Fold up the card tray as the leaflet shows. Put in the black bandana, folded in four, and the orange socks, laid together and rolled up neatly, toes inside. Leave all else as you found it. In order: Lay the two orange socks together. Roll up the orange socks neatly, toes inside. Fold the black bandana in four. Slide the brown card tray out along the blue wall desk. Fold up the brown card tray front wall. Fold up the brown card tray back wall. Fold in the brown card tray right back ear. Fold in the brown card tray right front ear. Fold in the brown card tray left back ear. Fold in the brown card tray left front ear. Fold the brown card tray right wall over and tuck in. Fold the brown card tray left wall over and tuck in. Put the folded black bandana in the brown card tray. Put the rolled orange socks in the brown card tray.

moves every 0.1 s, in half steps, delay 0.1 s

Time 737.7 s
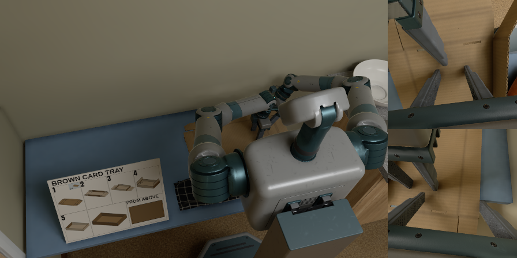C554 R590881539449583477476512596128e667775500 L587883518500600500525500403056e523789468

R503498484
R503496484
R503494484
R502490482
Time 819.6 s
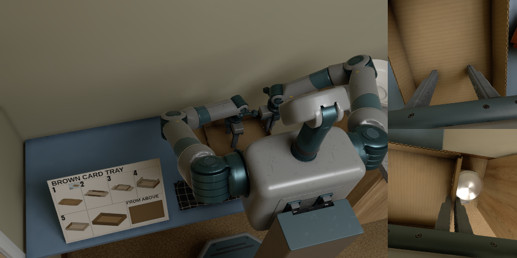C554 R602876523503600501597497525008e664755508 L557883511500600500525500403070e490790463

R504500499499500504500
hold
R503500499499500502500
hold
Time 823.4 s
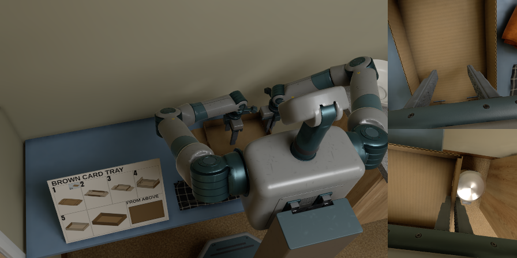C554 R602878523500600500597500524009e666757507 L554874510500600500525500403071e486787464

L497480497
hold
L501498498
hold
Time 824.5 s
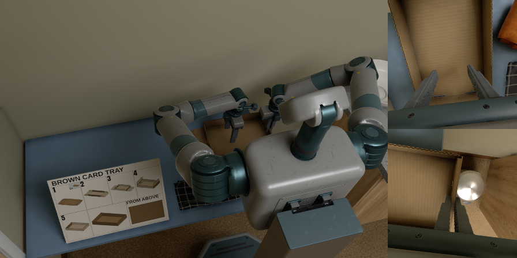C554 R602878523500600500597500524009e666757507 L554870509499600499526500403071e484785464

R497498497 L491496497501508498540
R495496496 L483490494501514498540
R491494495 L473482493503522499540
R487494494 L465478493502528501525
R483494494 L456476492500536500500
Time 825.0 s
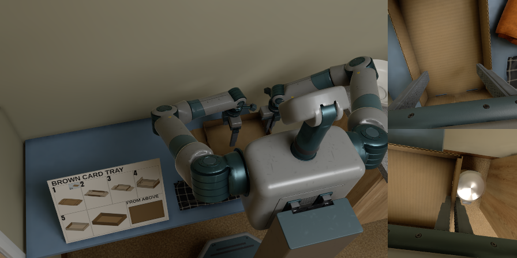C554 R601878523500600499597500524009e666757507 L552869509500600500519500402112e482784464

R483496494 L453478489500540500500
R483498494 L449482488500540500500
R484498492 L449488488500540500500
R484498492 L449494488501542498500
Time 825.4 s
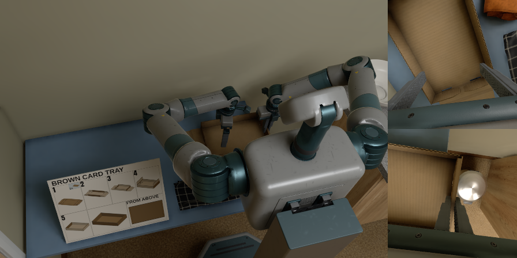C554 R598877522500600499597500524009e664757507 L544865508500600501497501400128e474779463

R482498492 L449498488501542498500e456480486
R482498492 L449498488503542499500e459476489
R481498494 L449498488502542501500
R483498494 L450500486502542501500
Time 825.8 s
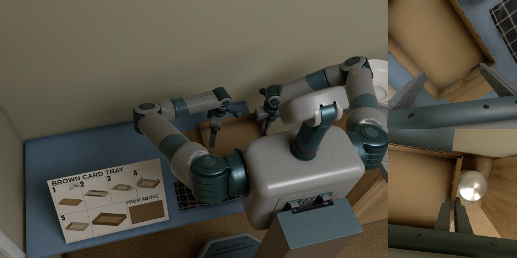C554 R596877521500600500597500524009e662758508 L536865506501600501472501404128e466776460

R483498494 L449500488501542498500
R484498492 L447498487501542498500
R484498492 L447498487501540498500
R482498492 L450500486502540501500
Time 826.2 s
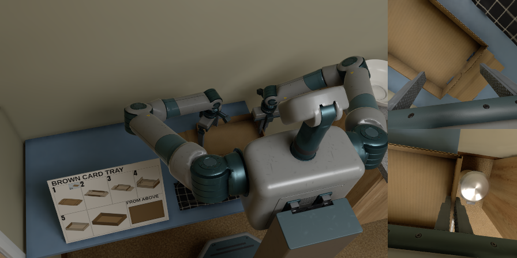C554 R593877521500600500597500524009e659758508 L527865504502600502448502414128e458772456

R483498494 L450500486502542501500
R483496494 L448500485502542501500
R484496492 L447498487501542498500
R484498492 L447500487501542498500
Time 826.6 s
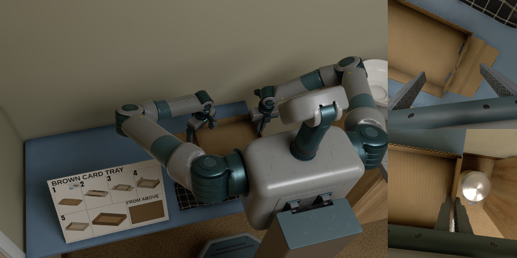C554 R590877520500600500597500524009e657759509 L518865502502600502429503430128e452769452

R482498492 L448500485501542498500
R483498494 L448502485502542501500
R484498492 L448500485502540501500
R485500493 L452500486500538500500
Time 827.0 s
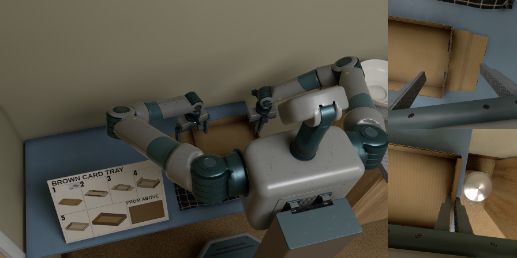C554 R587877519500600500597500525009e655759509 L509865499504600502413504450128e445766447

R487500494 L454500487500534500500
R489502496 L464500488501528498500
R493502496 L472500491501522498500
L483498494500514500500
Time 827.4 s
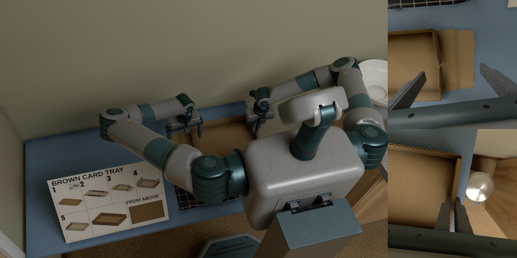C554 R584877518500600500597500524009e653760509 L501866497504600502405505470128e440764443

R499500497
hold
hold
hold
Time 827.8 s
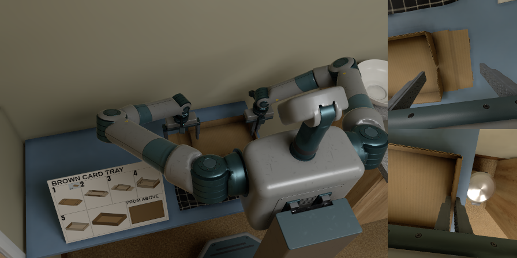C554 R583878518500600500597500524009e652760509 L498866497505600501403505476128e439763442

hold
hold
L503498497
hold
hold
L503498499
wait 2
R501496498500500500527
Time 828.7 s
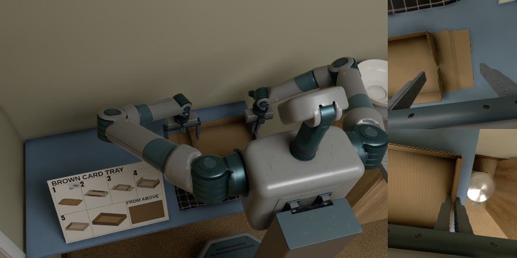C554 R583878518500600500597500524009e652760509 L499866497505600501403505476128e439763442

hold
R503494499e495494503
R503494499
hold
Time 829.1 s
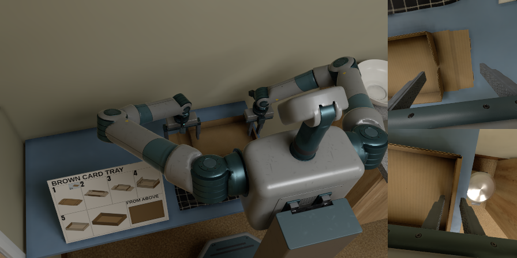C554 R583877518500600499597500524036e652760509 L499866497505600501403505476128e439763442

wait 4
R501498496
hold
R503498497
hold
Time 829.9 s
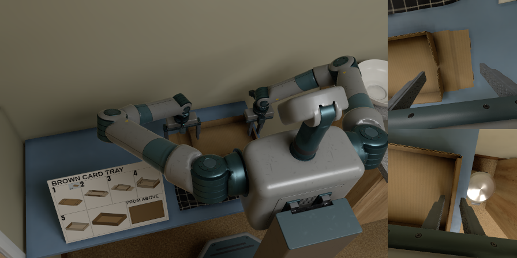C554 R583877518500600499597500524036e652759509 L499866497505600501403505476128e439763442

hold
hold
R501490498
R501480498
R499468497502500501500
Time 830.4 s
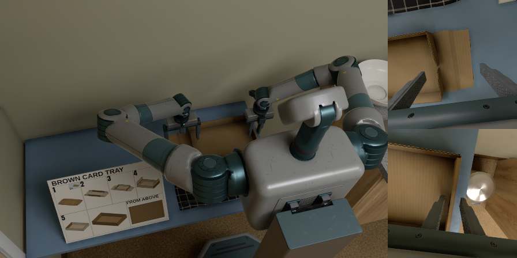C554 R584876518500600499597500524036e652759509 L499866497505600501403505476128e439763442

R499460497
R493454496
R487454494
R473464491
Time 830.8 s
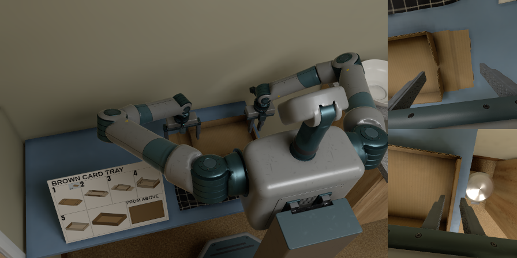C554 R583870518499600500597500524036e654756510 L499866497505600501403505476128e439763442

R460476487
R453492484e451502507
R448502485e448506506
R452512486
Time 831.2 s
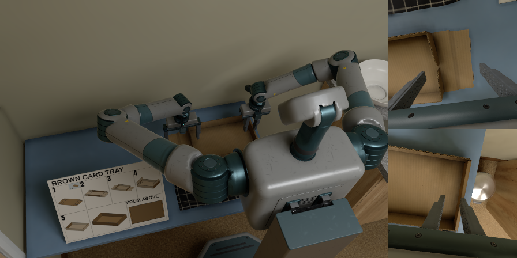C554 R575866516500600500597500524036e647754511 L499866497505600501403505476128e439763442

R454520487
R458528488
R459534489
R463536490
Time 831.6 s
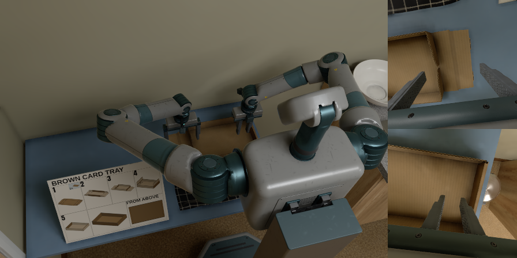C554 R568870514500600500597500524036e641757511 L499866497505600501403505476128e439763442

R468540489
R475540492
R483540494
R493534496
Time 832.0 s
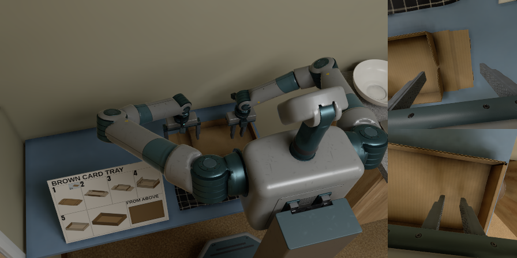C554 R562878512500600500597500524036e633764510 L499866497505600501403505476128e439763442

R499526497
R501516498
hold
hold
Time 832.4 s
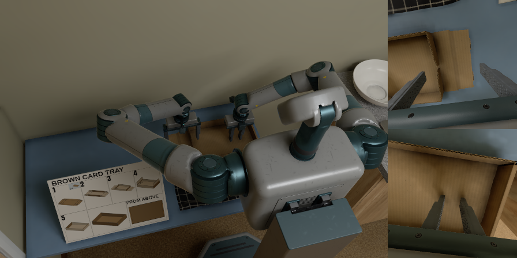C554 R562882512500600500597500524036e632766509 L499866497505600501403505476128e439763442

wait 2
R503504499
R503510499
R503514499
R503518497
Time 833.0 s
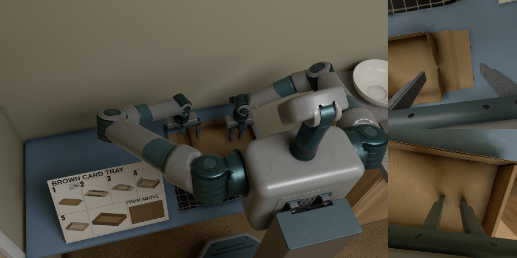C554 R562883512500600500597500524036e632767508 L499866497505600501403505476128e439763442

R503520497
R503522497
R503524497
hold
hold
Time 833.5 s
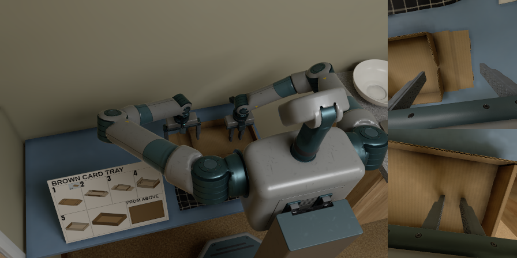C554 R562883512500600500597500524036e632767508 L499866497504600501403505476128e440763442

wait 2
L502518501
L504538499
L504554499
L504558501e519528506
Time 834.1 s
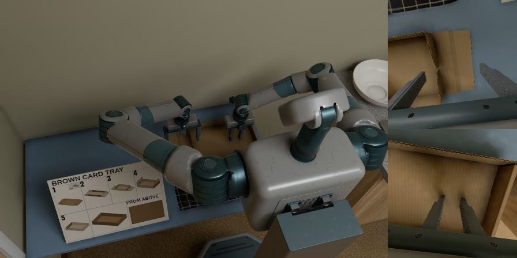C554 R562883512500600500597500524036e632767508 L499870496505600501403505476128e440765443

L504558499
L504554499
L503538499
hold
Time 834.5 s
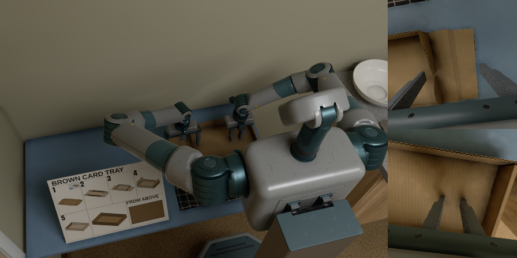C554 R562883512500600500597500524036e632767508 L500880496505600501403505476128e444770444

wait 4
L502500501
L501500503
hold
hold
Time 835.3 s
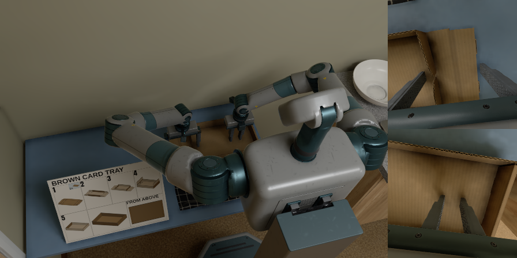C554 R562883512500600500597500524036e632767508 L500881497504600501403505476128e444772444

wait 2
L500502500
L500506500
L502508501
L502510501
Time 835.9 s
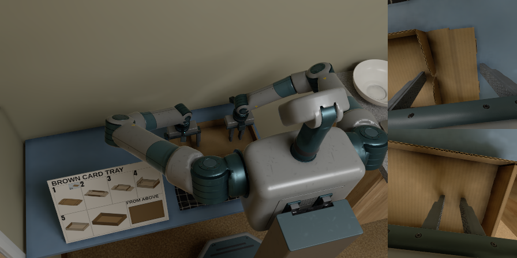C554 R562883512500600500597500524036e632767508 L500882497504600501403505476128e445772444

L502510501
L500508500
L500500500
hold
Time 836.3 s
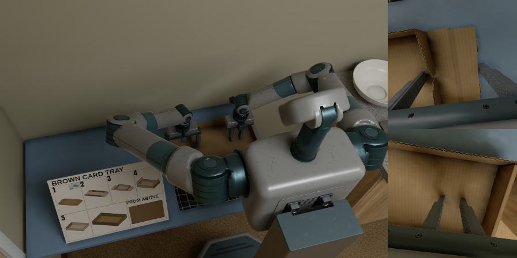C554 R562883512500600500597500524036e632767508 L500883497504600501403504476128e445773444

hold
hold
hold
hold
L503500499
